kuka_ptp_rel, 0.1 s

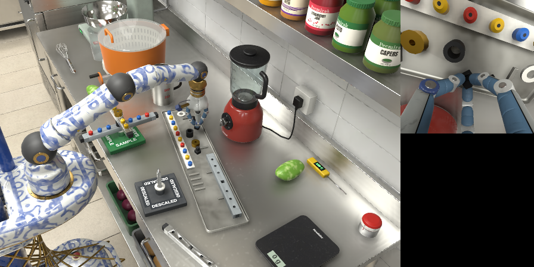R joints 7 55 22 54 -19 74 -55, 672 23 37, 0 0 -100, 41 91 0, 11, tips 0 -13 147, 10 6 146, -13 8 147. Torso joints 521. Base. Camera 27 -1113 1107, 38 65 -65, 87 -49 2

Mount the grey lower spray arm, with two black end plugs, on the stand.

PTP_REL {A1 -0.05, A2 0.11, A3 -0.02, A4 -0.08, A5 -0.02, A6 -0.03, A7 0.02}
GRIP(0.0)
